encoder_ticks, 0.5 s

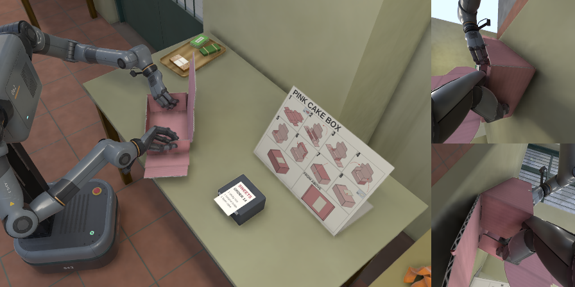R joints 5 35 -33 119 20 -27 -64, 590 -91 64, 93 -1 -36, 1 100 1, 0, tips 17 36 123, 24 50 125, 6 51 124, -13 48 121. L joints 15 43 -22 117 60 -55 -69, 587 149 47, 65 -2 -76, 4 100 0, 17, tips 16 -37 121, 26 -73 125, 6 -69 124, -14 -66 121. Torso joints 579. Base. Camera 655 -959 1107, 7 63 -77, 99 -10 0
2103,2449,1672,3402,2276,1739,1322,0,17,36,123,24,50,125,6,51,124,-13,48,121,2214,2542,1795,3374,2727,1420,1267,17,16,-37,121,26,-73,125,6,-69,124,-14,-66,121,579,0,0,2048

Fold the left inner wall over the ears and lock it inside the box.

2100,2444,1671,3398,2270,1745,1318,0,21,56,115,23,35,118,6,46,121,-13,48,121,2213,2545,1798,3374,2733,1419,1264,2,22,-65,109,24,-51,119,6,-58,120,-14,-62,119,579,0,0,2048
